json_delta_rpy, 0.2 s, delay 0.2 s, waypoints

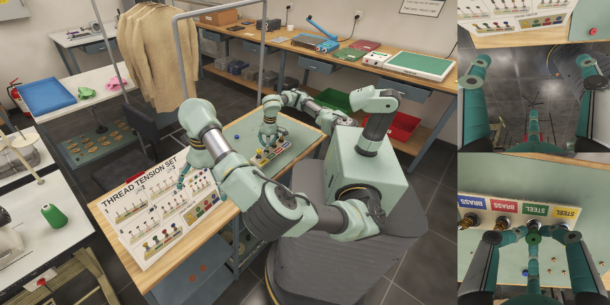R 357 -286 891, 0 0 -100, 82 57 0, 23, tips 0 -19 146, 17 9 146, -18 9 146. L 503 214 1125, 0 0 -100, -9 -100 0, 142, tips 0 82 147, 71 -41 147, -71 -41 147. Base. Camera 306 666 1664, 20 -73 -66, -97 -24 -3

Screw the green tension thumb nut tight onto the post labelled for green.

{"right": {"position": {"x": 0.7, "y": -0.8, "z": 0.1}, "rotation": {"roll": -0.1, "pitch": -0.2, "yaw": 52.0}, "grip": 0.22, "thumb": {"thumb_x": 0.0, "thumb_y": -4.0, "thumb_z": 0.2}, "index": {"index_x": 3.7, "index_y": 2.2, "index_z": 0.1}, "middle": {"middle_x": -3.1, "middle_y": 2.6, "middle_z": 0.1}}, "left": {"position": {"x": 0.0, "y": 0.1, "z": 0.0}, "rotation": {"roll": -0.2, "pitch": 0.0, "yaw": -0.1}}, "base": {"forward": -0.2, "left": -0.4, "turn_left": 0.0}}
